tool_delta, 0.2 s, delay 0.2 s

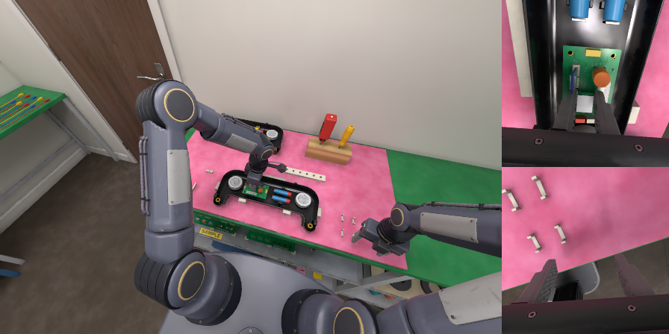R 381 652 172, 0 100 0, 85 0 -53, 70. L 14 670 413, -8 100 -4, -29 -7 -95, 19. Base. Camera 715, 0 80 61, 100 0 0

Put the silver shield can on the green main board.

R500500500 L500500501507507500490
